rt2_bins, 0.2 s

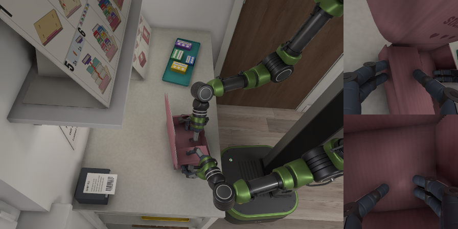R 515 -41 821, 14 -1 -99, 6 -100 2, 39, tips 0 -28 146, 12 28 146, -12 28 146. L 551 112 872, 47 -56 -69, -25 -83 50, 41, tips 0 29 146, 12 -30 147, -12 -28 146. Base. Camera 712 508 1823, -10 -55 -83, -99 8 7

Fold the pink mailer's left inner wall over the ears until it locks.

0 128 128 128 128 128 128 182 128 127 128 128 128 128 128 128 128 130 125 125 151 129 143 175 128 128 128 128 128 128 128 128 128 128 128 128
